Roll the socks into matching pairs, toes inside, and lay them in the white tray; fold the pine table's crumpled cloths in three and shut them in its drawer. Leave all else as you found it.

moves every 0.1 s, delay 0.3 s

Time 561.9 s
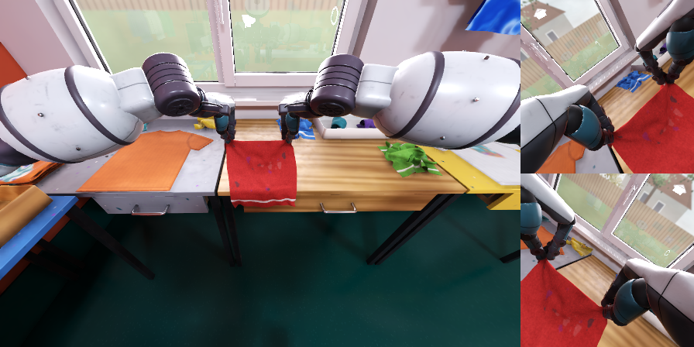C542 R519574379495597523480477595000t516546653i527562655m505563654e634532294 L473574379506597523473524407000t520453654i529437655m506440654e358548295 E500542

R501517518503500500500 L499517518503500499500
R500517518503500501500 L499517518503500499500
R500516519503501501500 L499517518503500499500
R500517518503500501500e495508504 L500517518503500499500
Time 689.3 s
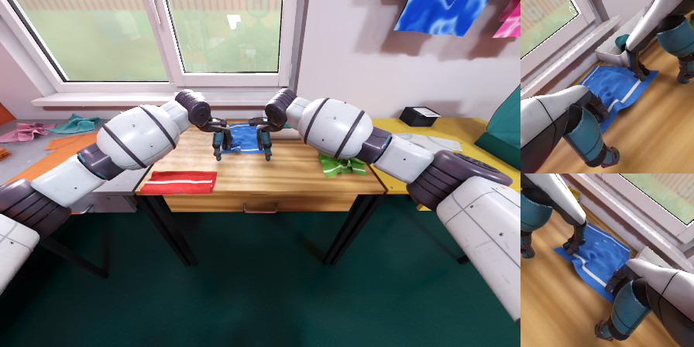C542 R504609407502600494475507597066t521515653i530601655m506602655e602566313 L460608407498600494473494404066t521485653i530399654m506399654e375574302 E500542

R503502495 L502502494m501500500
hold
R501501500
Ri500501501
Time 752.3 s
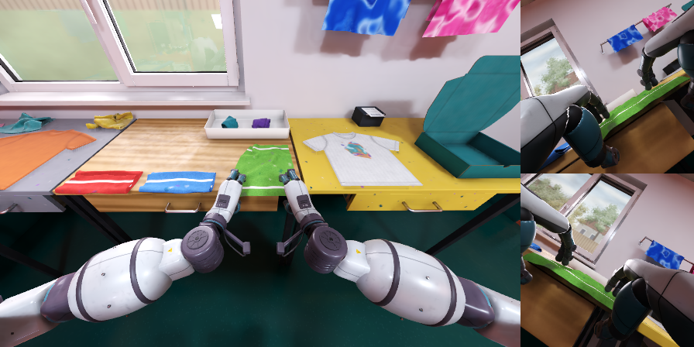C542 R519617357488565575490424564066t521514653i530601654m506602654e636607252 L480616357514565575488576436066t521486653i530399654m506399655e360609259 E500542

R500499498 Lm500505500
R500498498t500504500i500495500m500495500e502496502 L500498498t500495500i500505500m500504500
R500498499t500504500i500495500m500496500 L500498498t500496500i500505500m500504500
R501498499t500504500i500495500m500496500 L500498498t500496500m500505500
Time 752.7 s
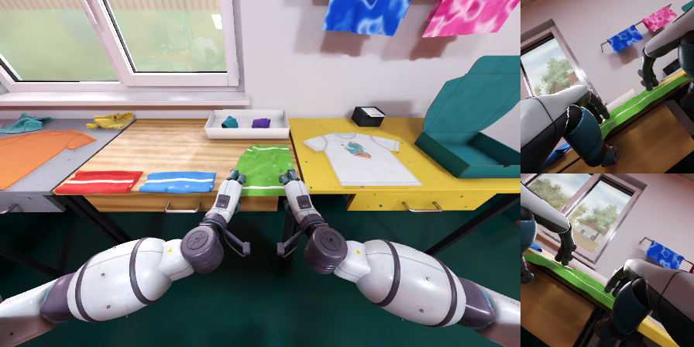C542 R519617356488565575490424564059t521518653i530597654m506598654e637607252 L480616357514565575488576436058t521482653i530403654m506404654e360609259 E500542

R501498498t500504500i500495500m500496500 L500498499t500496500i500504500m500505500
Rt500504500i500495500m500496500 L500498499t500496500i500504500m500504500
R500498498t500504500i500495500m500496500 L499498498t500496500i500504500m500505500
R500498498t500504500i500495500m500496500 L499498498t500496500i500504500m500504500
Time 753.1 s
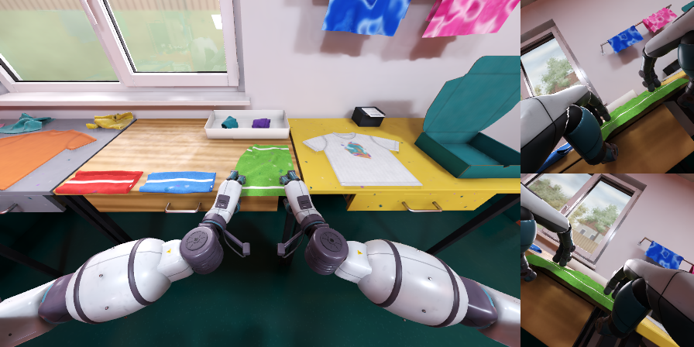C542 R520616355487565575490424564049t521522653i530591654m506593654e637606252 L480615356514565575488576436048t521477653i530408654m506409654e360609259 E500542

R501497498t500505500i500495500m500496500 L500497498t500496500i500504500m500504500
R501497498t500505500i500495500m500496500 L500497498t500496500i500504500m500505500
Rt500505500i500495500m500496500 L500497498t500496500i500504500
R500498498t500505500i500495500m500496500 L499498498t500496500i500504500m500505500
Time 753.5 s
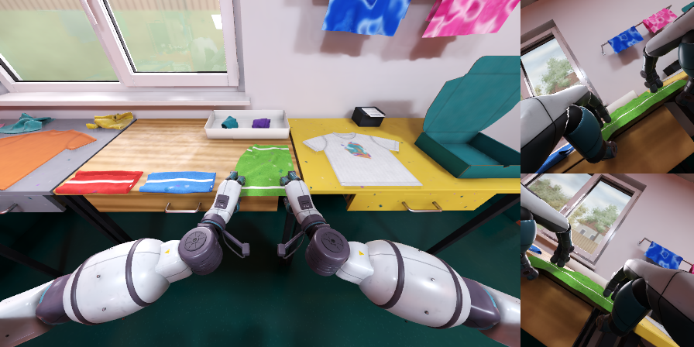C542 R520615355488565575490424564039t522527653i530585655m506588654e638606252 L480614355514565575488576436038t521473653i530414654m506414654e359608259 E500542

R500497498t500505500i500495500m500496501 L499498498t500495500i500504500m500505500
R500497498t500505500i500495500m500496501 L500497498t500495500i500504500m500505500
R501498498t500505500i500495500m500495500 L500497498t500495500i500504500m500505500
R501498497t500505500i500495500m500494500 L500498498t500495500i500504500m500505500
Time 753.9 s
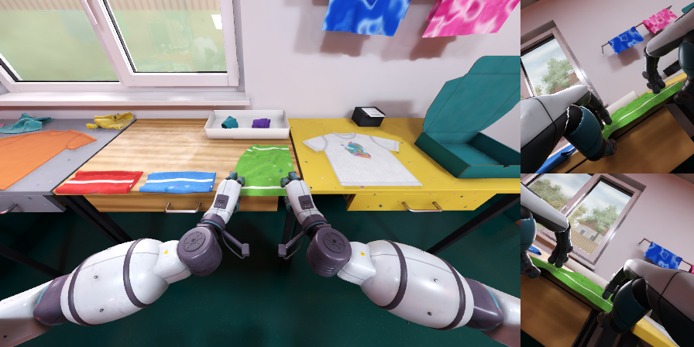C542 R520614354488565575490424564027t522533654i530578655m506583654e638605252 L480613355514565575488576436028t522468653i530419654m506420654e359608258 E500542

Rt499505500i500495500m500494500 L500498498t500495500i500504500m500505500
R500498498t499505500i500495500m500495500 L500498497t500495500i500504500m500505500
R500499497t500505500i500495500m500494500 L499499497t500495500i500504500m500505500
R500499497t500506500i500494500m500494500 L499499498t499495500i500504500m500505500
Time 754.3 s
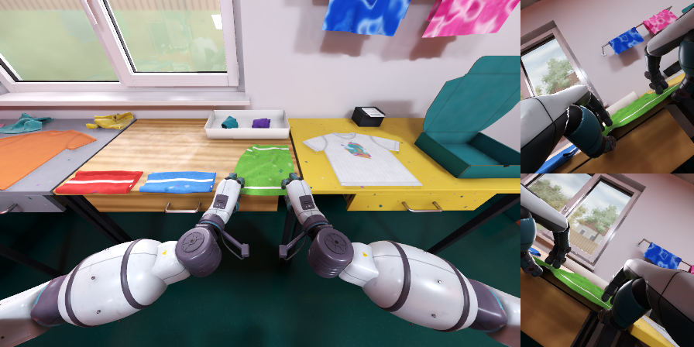C542 R520613353488565575490424564015t522539654i530572655m506576655e638605252 L480612354514565575488576436016t522462653i530423654m506427654e359608258 E500542

R500499498t500506500i500494500m500494500 L500499498t499495500i500504500m500505500
R500498499t500506500i500494500m500494500 L500499498t500495500i500504500m500505500
R500499499t500506499i500494499m500494499 Lt500495500i500505500m500505500
Rt500507499m500493499 Lt500495500i500505500m500505500
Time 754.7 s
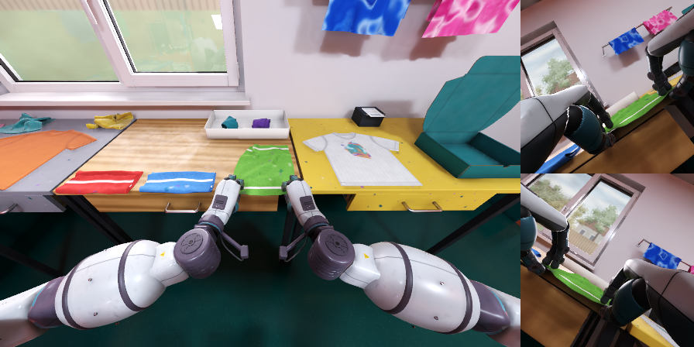C542 R520613352488565575490424564001t521546654i530566655m506569655e639605251 L480611353514565575488576436005t521456653i530428654m506433655e358608258 E500542

Rt500506499m500497499 Lt500495500i500505500
Rt501510497i499493498m500496498 Lt500493499i500506500
Rt501515496i499491497m501494497 Lt500494499i500507499m500502499
Rt501516495i499490496 Lt500493498i499504498m500504498
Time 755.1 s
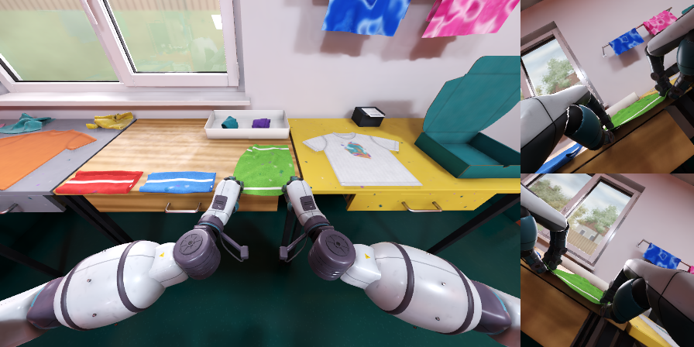C542 R520612352488564575490424564000t521545655i530564655m505566656e639605251 L479611352514565575488576436000t521453654i530433655m506436656e358608258 E500542

Lt501488497i499506498m500506498
Lt501485495i499508496m501507497
hold
Rt501514496
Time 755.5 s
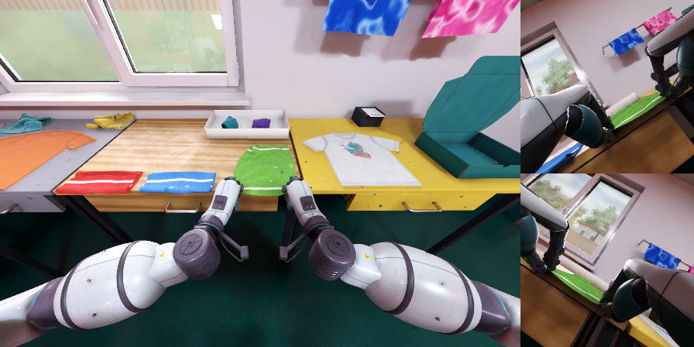C542 R520612352488565575490424564000t521547654i530563655m506566656e639605251 L479611352514565575488576436000t521452654i530433656m505436656e358608258 E500542

Lt501486496i500510497
hold
hold
R500496499499500500500 L500497500499500500500
R500490499497500500500 L500491499497500500500e498493507
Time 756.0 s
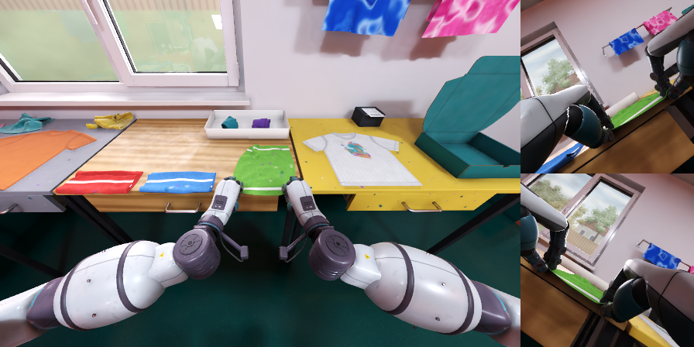C542 R520612352488565575490424564000t521547654i530564655m506566656e639605251 L479611352513565575488576436000t521451654i530433656m506437656e358608258 E500542

R500484499496500500500 L500484499496500500500e498490511
R500479499495500499500 L501478498495500501500e499489514
R499474498493500499500 L501475498493500501500e501487518
R500472498492500499500 L501472499492500501500e501485521
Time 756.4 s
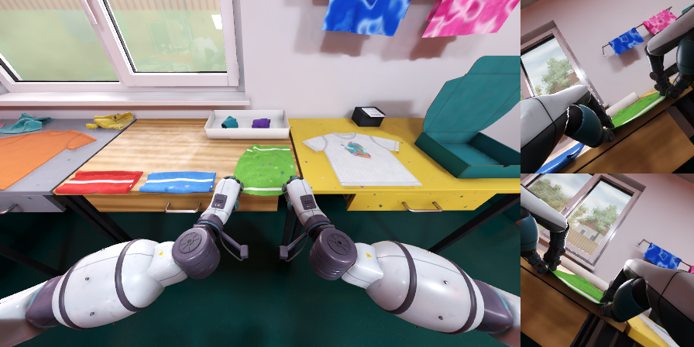C542 R520610351488566574489425565000t522547654i530564655m506565655e639604252 L479610352513566574488575435000t522451654i531433656m506437656e358607259 E500542

R500473498492500499500 L500473499492500501500e502485521
R500476499492500498500 L500475499492500501500e503486520
R499481500494500499500 L500481499494500501500e503488516
R499486500495500499500 L500486500495500501500
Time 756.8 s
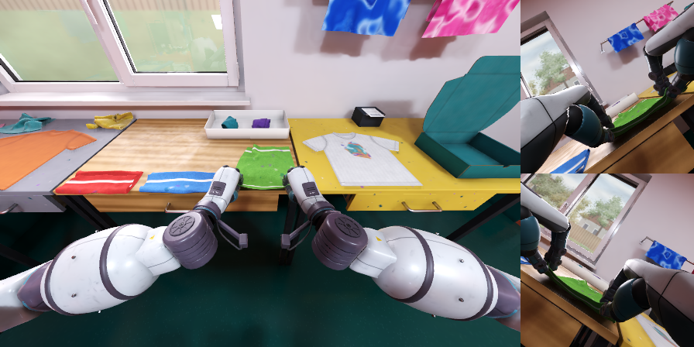C542 R520600350488573567488432572000t522548654i530564655m506564655e640597260 L480599351512574567487568428000t522451654i531433656m506437656e358600268 E500542

L500493500
R500497500
hold
hold
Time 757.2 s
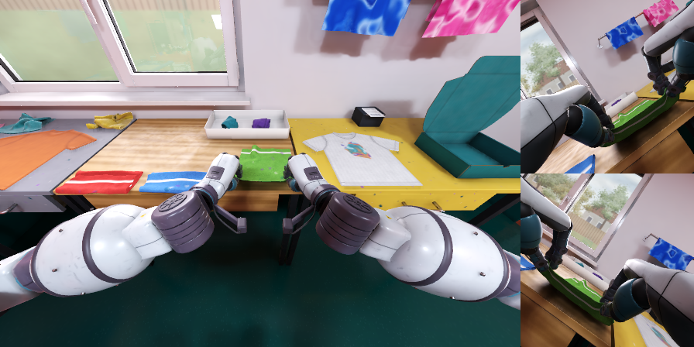C542 R520592350490579561487439578000t522548654i530564655m506564655e639593266 L480592350511579560486561422000t522451654i531433656m506437656e359596273 E500542

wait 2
R499493500498500500500 L499493501498500501500
R499484500496500500500e497489514 L498484501496500501500
R498474501495500499500e495483521 L497474501495500501500
R497468501493500499500e492481526 L497468500493500501500
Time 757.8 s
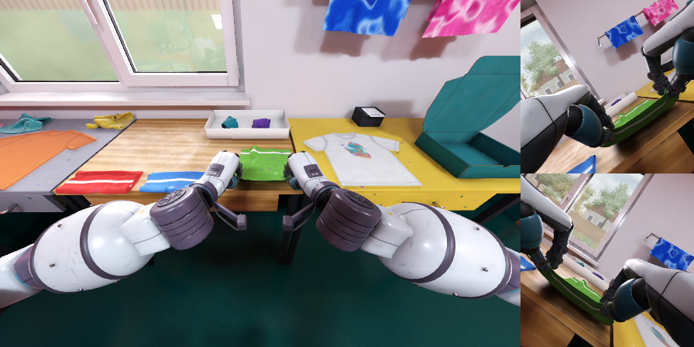C542 R520592350490579560487439578000t522548654i530564655m506564655e639593266 L480591350511579560485561422000t522451654i531433656m506437656e359595274 E500542

R496461501491500499500e488478532 L497460501492500501500
R497458501490500498500e486474535 L497457501491499501500
R498456501491500498500e486472533 L497455501491499501500
R498456501491500499500e485471531 L499455501491500501500
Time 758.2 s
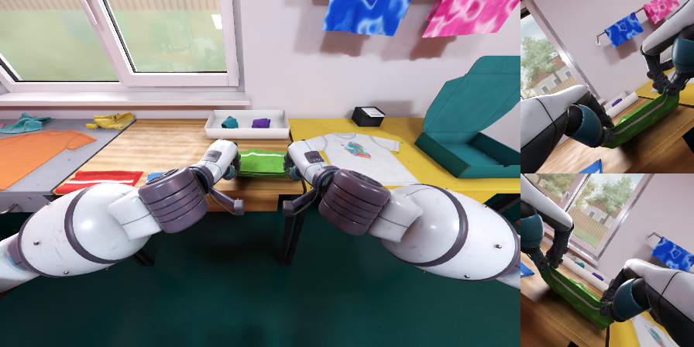C542 R519581350491584553487446583000t522548654i530564655m506563655e636585277 L478580350510584553484554417000t522451654i531433656m506437656e361587282 E500542

R499455500492500499500e485470529 L499455500491500502500
R499455500492500499500e485470528 L500456500492500502500
R500456500493500499500e485469525 L500456500493500501500
R500457500493500498500 L501456500493500501500e514466524
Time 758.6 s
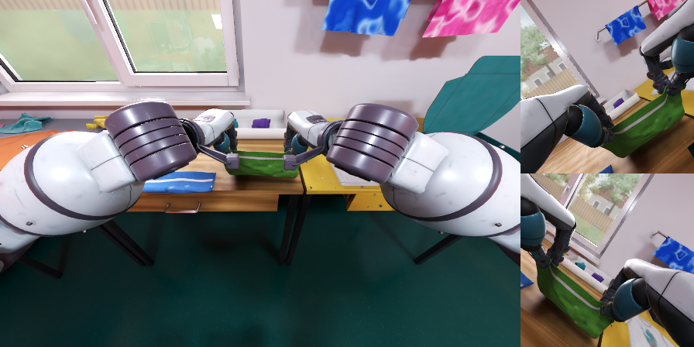C542 R518563349492591542485458589000t522548654i530564655m506563655e630573290 L477562350508591542484543411000t522451655i531434656m506437656e366575294 E500542

R500460500493500499500 L500459500493500501500e506456518
R500464500494500499500e491466515 L500464500494500501500e498449510
R499472500496500499500e500462507 L500472500496500501500e494455504
R500479499498500499500e506464501 L500479499498500500500e497469501
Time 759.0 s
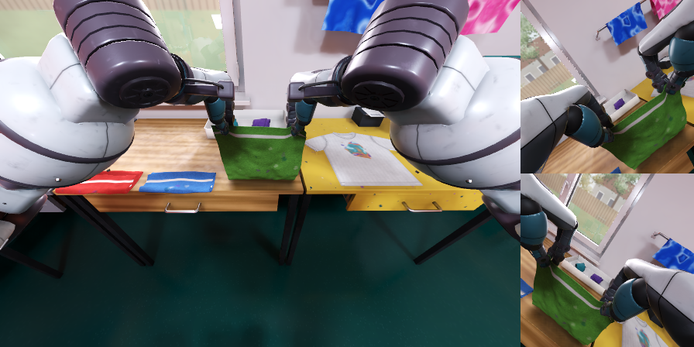C542 R518547349494594533485466593000t522549654i530564655m506563655e626564298 L477546350506594533483534407000t522451655i531434656m506437656e370565302 E500542

R500489499e505480499 L500489500e500487501
L500496501499500500500
hold
hold
